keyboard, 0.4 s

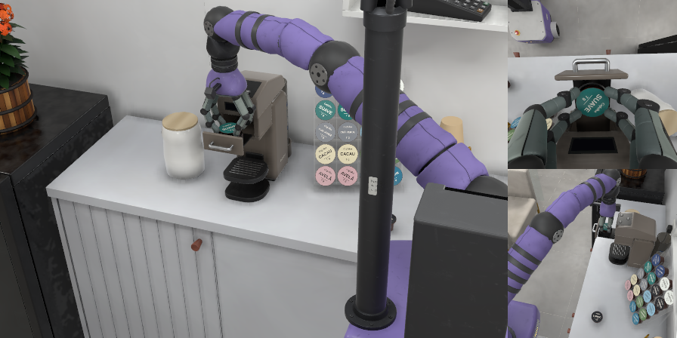R -98 833 1498, 0 100 0, -93 0 38, 35, tips 19 -25 146, 18 25 146, -18 26 147, -18 -25 146. Camera 1069, -3 54 84, 100 5 0

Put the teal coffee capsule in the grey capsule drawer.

> f6 x15 thumb 0 -4 1 index 0 4 1 middle 0 5 2 ring 0 -3 1
